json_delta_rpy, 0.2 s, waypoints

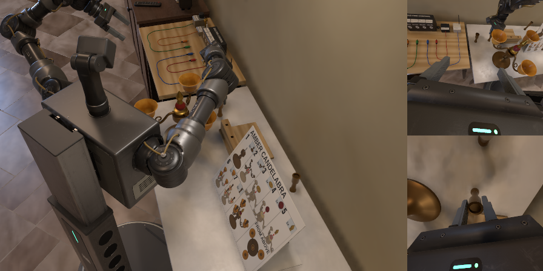R 630 -25 85, 0 0 -100, 98 -22 0, 31. L 479 375 377, 46 -59 -67, -79 -61 -1, 110. Base. Camera -403 -797 1215, 53 45 -72, 64 -77 -1

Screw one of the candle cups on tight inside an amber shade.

{"right": {"position": {"x": -20.9, "y": -4.6, "z": 36.9}, "rotation": {"roll": 0.0, "pitch": 0.0, "yaw": 4.5}, "grip": 0.00}, "left": {"position": {"x": -0.7, "y": -0.4, "z": -0.1}, "rotation": {"roll": 0.2, "pitch": 0.1, "yaw": 0.2}}, "base": {"forward": 0.3, "left": 0.0, "turn_left": 0.0}}
